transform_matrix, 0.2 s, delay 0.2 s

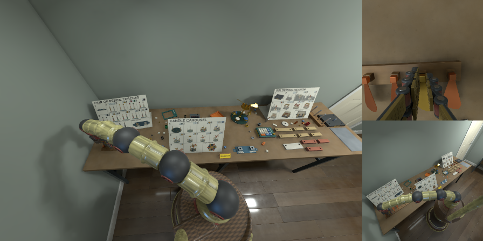R 656 539 53, 1 -2 -100, 34 94 -1, 11. Base. Camera 51 172 936, 57 -23 -79, -36 -93 1
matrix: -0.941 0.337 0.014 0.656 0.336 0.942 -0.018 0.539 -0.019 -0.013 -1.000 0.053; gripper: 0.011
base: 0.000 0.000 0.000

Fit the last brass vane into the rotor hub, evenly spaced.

matrix: -0.941 0.338 0.020 0.655 0.338 0.941 -0.020 0.539 -0.025 -0.012 -1.000 0.072; gripper: 0.008
